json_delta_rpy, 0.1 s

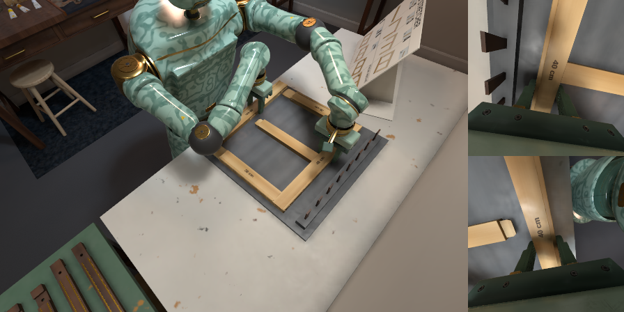R 382 44 23, 0 1 -100, -100 -3 0, 40. L 687 41 23, 1 -1 -100, -100 0 -1, 40. Base. Camera 835 -447 688, -44 36 -82, 70 71 -7

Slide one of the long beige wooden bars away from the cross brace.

{"right": {"position": {"x": 0.9, "y": -3.2, "z": 0.0}, "grip": 0.01}, "left": {"grip": 0.27}}
